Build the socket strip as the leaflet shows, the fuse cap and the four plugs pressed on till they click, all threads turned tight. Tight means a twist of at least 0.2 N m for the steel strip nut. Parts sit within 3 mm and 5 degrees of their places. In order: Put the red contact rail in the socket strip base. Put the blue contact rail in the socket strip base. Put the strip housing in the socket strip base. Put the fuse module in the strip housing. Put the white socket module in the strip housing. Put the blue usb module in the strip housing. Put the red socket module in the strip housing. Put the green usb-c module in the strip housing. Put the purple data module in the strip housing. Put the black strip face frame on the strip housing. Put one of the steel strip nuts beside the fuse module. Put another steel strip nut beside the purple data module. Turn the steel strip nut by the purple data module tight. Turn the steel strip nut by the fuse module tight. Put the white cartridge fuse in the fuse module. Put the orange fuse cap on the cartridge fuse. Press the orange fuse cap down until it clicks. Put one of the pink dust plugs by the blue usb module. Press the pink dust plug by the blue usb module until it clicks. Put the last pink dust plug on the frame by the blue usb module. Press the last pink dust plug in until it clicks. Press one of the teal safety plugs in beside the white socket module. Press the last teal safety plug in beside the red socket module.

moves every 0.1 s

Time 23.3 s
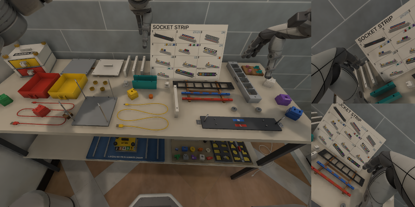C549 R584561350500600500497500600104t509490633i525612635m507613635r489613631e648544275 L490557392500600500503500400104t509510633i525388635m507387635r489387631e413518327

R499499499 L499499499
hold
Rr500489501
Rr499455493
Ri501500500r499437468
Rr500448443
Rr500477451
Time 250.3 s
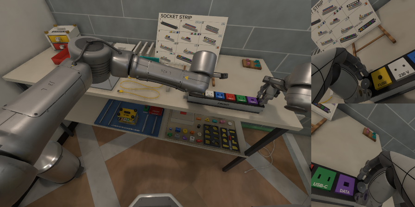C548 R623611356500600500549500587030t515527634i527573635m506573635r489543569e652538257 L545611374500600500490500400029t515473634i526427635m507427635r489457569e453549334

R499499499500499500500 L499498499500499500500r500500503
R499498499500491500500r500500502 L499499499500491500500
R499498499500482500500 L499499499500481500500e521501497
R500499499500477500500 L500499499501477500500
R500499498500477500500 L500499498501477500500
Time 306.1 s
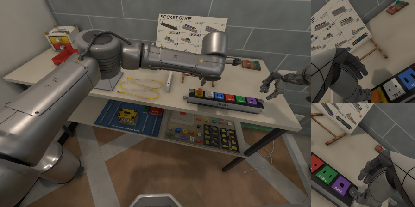C548 R623602356500600500515499599028t515528634i525573636m507573635r489543571e650526251 L556601378501600496478496403032t515472634i526424635m507425635r489457571e462544333

Lt500502500
hold
hold
hold
Rt499496501i499506501m499496498
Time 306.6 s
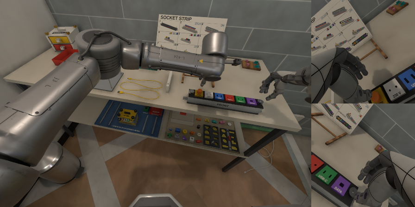C548 R623603356500600500515500599028t515528634i525573636m507573635r489543571e650526251 L556601377501600496478496402033t515474634i526424635m507425635r489457571e462544333

Rt497485502i497519502m498483485
Rt495472501i496531501m499475466
Rt495468498i495531497m501481454
Rt497477497i494519496m501493465 L499499499
Rm501499485
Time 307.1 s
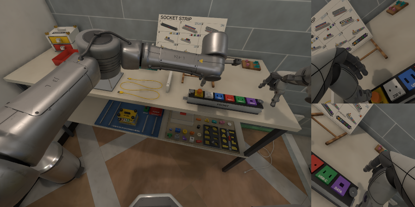C548 R623603356500600500515500599069t509492634i518608636m506547584r489543571e650526251 L556601377501600496478496402033t515474634i526424635m507425635r489457571e462544333

Ri497505498m500500494
Rm500500497
hold
B501496502
B504489505
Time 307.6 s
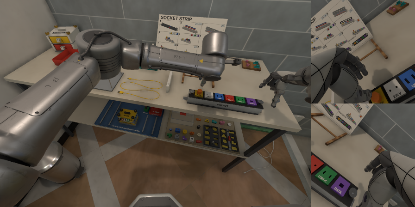C548 R623603356501600501515499599072t509490633i516609635m506547581r489543571e650526250 L556601378501600496478496402033t515474634i526424635m507425635r489457571e462544333

B506481508
B508473511
B511466514
B514460517
B515455520
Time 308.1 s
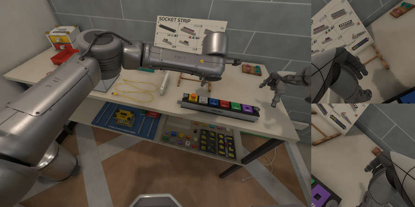C548 R623603356500600500515500599072t509490633i516609635m506547581r489543571e648526249 L556601378501600496478496403033t515474634i526424635m507425635r489457571e461544332

B516451522
B518447523
B519444524
B519443524
B519443525
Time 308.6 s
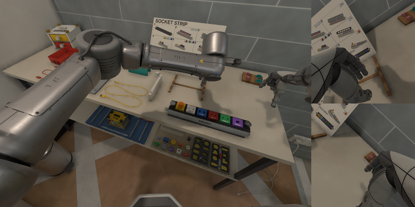C548 R623603356500600500515500599072t509490633i516609635m506547581r489543571e647526248 L556601377501600496478496403033t515474634i526424635m507425635r489457571e460544332

B519443525
B518445524
B517448522
B516452521
B515457519
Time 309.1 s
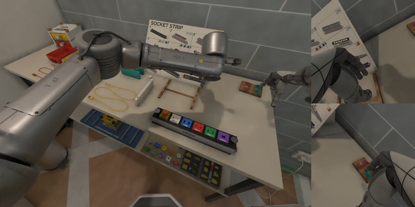C548 R622603356500600500515500599072t509490633i516609635m506547581r489543571e649526251 L556601377501600496478496402033t515474634i526424635m507425635r489457571e461544333

B513463516
B510469513
B507476510
B505483507
B503491504
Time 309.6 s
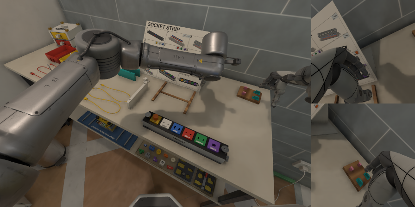C549 R622603356500600500515500599072t509490633i516609635m506547581r489543571e649526250 L555601377501600496478496402033t515474634i526424635m507425635r489457571e460544333

hold
hold
hold
hold
hold
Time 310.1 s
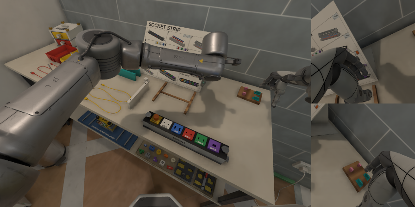C548 R623603356500600500515500599072t509490633i516609635m506547581r489543571e650526251 L556601377501600496478496403033t515474634i526424635m507425635r489457571e462544333

hold
hold
hold
R499498505500494500500t501505500i500498500
R501499511500488500500t501509501i500495500
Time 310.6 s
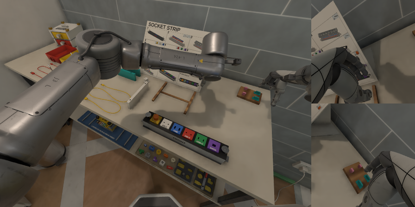C548 R623603358500600500509500600066t509494633i516605636m506547581r489543571e650527251 L556601377501600496478496402033t515474634i526424635m507425635r489457571e462544333

R501499515500485500500t502511501i500492500
R501499516500484500500t502510500i500495498
R501498516500483500500t502511500i500496498
R501498516500483500500t502510500i500496499
R500498516501483499500t502510500i500493500
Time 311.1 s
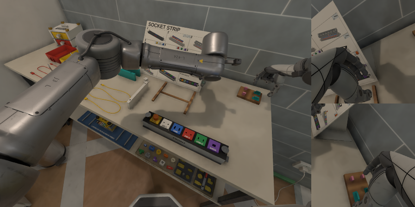C548 R624603367500600500477500597045t512510634i516596635m506547580r489543571e651534258 L556601377501600496478496402033t515474634i526424635m507425635r489457571e462544333

R500498516501483499500t502510500i500491500
R501498516500483500500t502510500i500490500
R501498517500483500500t502509500i500489500
R501499517500483499500t501507500i500489500
R500498516500483499500t501506500i500489500
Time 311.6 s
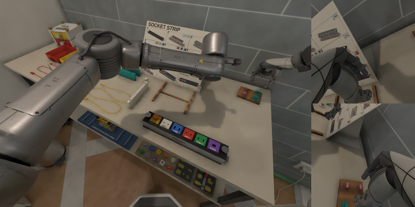C549 R625603377500600500447500585023t514524634i516579635m506547580r489543571e649543268 L556601377501600496478496402033t515474634i526424635m507425635r489457571e462544333

R500498516500483500500t499499500i500497500
R501498516500483500500t501513497i502484497m500500498r500500498
R501499516500483499500t500499500i500498500m500501500r500500501
R501500516500483499500t500502501i499499501r500500501
R500505515500484500500t500507499i500494499m501500500r501500500
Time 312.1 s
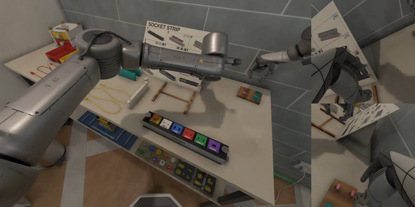C549 R625603387500600500423500563016t515528634i517572636m507547580r489543571e643552284 L556601377501600496478496402033t515474634i526424635m507425635r489457571e462544333

R499512512500487500500t502525493i503476492m500500496r500500497
R499516506501493499500t500499500i500503500m500500501r500500501
R500515500t498490502i498512503r500500501
R500509498m500500502
hold
